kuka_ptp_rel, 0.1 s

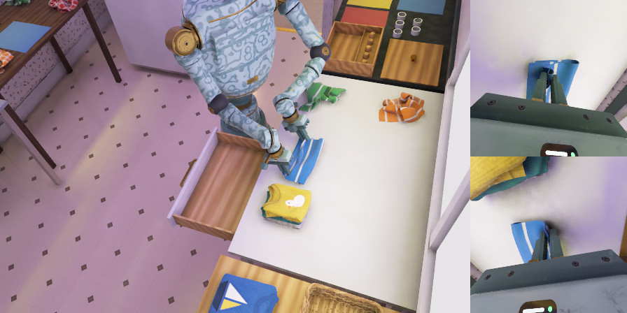R joints 21 -8 -9 74 157 88 43, 505 -104 821, 29 17 -94, -80 -49 -34, 7. L joints 46 16 -91 89 48 -105 53, 416 78 828, 45 22 -86, 77 39 51, 10. Torso joints 437. Base. Camera 1321 -726 2279, -55 27 -79, 56 82 -11

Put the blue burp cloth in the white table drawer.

R: GRIP(7.5)
L: PTP_REL {A1 0.41, A2 0.16, A3 -0.23, A4 -0.69, A5 -0.61, A6 1.34, A7 -1.12}
L: GRIP(5.0)
